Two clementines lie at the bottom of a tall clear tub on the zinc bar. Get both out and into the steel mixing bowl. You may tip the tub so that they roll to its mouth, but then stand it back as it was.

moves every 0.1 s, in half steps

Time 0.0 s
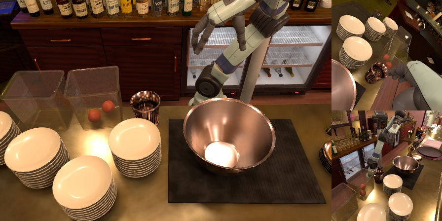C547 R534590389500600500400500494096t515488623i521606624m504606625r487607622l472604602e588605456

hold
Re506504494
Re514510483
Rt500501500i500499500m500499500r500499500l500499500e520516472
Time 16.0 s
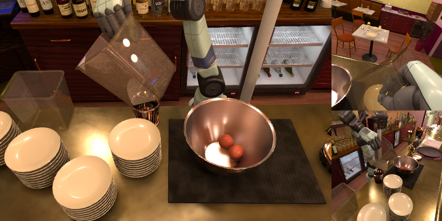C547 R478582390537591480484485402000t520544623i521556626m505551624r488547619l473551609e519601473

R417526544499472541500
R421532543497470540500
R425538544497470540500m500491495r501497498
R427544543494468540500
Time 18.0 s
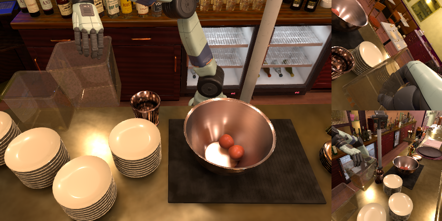C547 R447608409488597478543485411000t520544623i521556625m506551624r488546619l473551609e512604483

R490598530493492521500
R493612530494494517500
R496610524m501490495r500497498
R499600516
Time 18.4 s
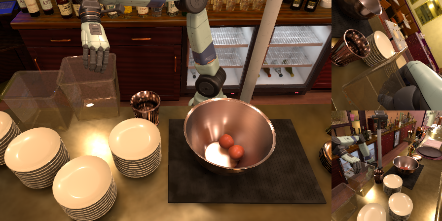C547 R445623413481595475547486413000t519544623i521556626m504551624r489547620l473551609e522601488

R500584508499500501500
R501566504
R501546501t495516493i499487495m500495498r500498499
R501528501t499500500i500499500m499500500r501500500
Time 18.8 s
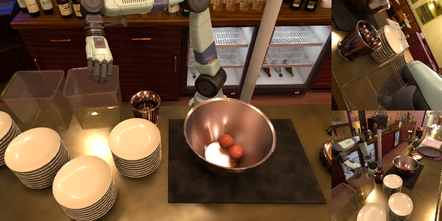C547 R445636414480594474547486413000t520543623i521556626m505551625r488547619l473551609e525600489

R500516500t500498500i500502500m500502500r500502500l500502500
R500506500t499496500i500504500m500504500r500505500l500505500
Rt498492500i500507499m500509500r499512501l499512500
Rt495490501m500509500r499512502l500508500
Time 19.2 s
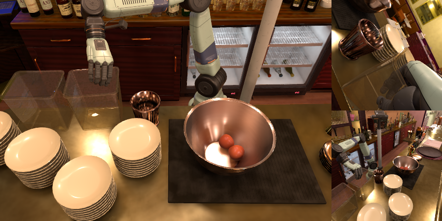C547 R445637414480594474547486413007t519537623i521561625m504558625r488555620l472559609e526600489

Ri500503499r499509502l500506500
Ri500499500r500504501l500504500
Rt499493501i500505501m500507501r500509500l500508500
R500494500t499486501i500513501m500514501r500514500l499515500
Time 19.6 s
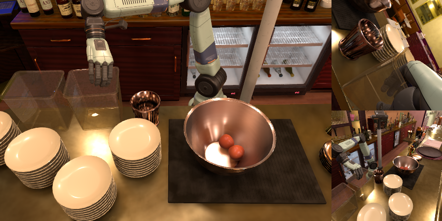C547 R445638414480594474547486413018t516531624i521563625m504563625r488563621l472565609e526600489

R500488500i500512500r500514500l500513500
R500472500
R500456500r500503500
R500440500
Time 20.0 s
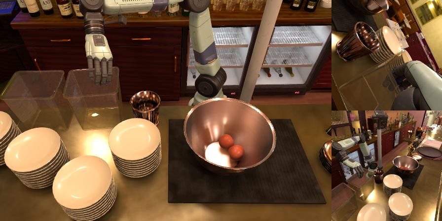C547 R445632414480594474547486413042t515518625i521575625m504576626r488576622l472578610e525600489

R500426500l500501500
R500412500500504500500
R503404500500510500500
R508404503500520500500
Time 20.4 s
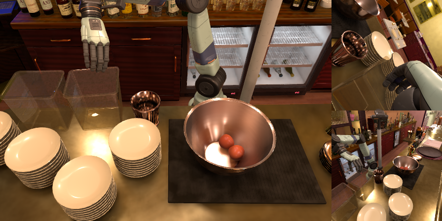C547 R445618414479594475544486411043t515518625i521575625m504576626r488576622l472578610e523600488

R514408506500528500500
R531420514500530500500
R542432523500526500500
R547452524
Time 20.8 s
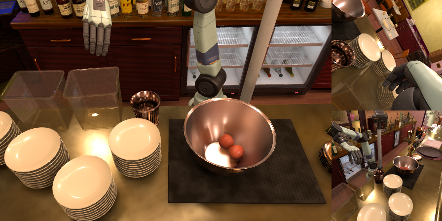C547 R450605417475594478530486406043t515518625i521575625m504576626r488576622l472578610e531598485

R537472520
R523488511
hold
hold
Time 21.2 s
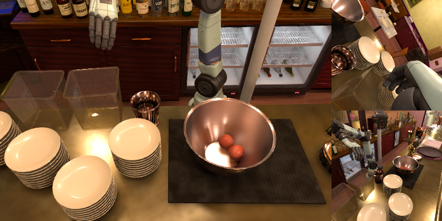C547 R454602419475594479528486405043t515518625i521575625m504576626r488576622l472578610e537597482

hold
hold
hold
hold
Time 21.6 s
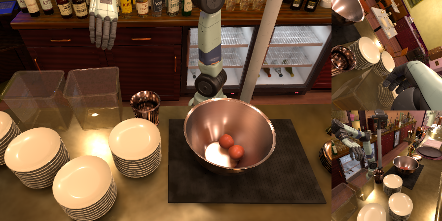C547 R454602419475594479528486405043t515518625i521575625m504576626r488576622l472578610e537597482

hold
hold
hold
hold
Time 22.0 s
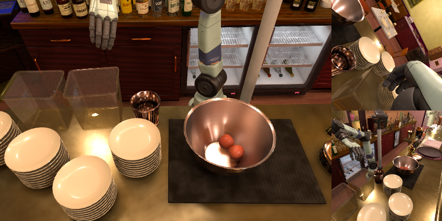C547 R454602419475594479528486405043t515518625i521575625m504576626r488576622l472578610e537597482

done
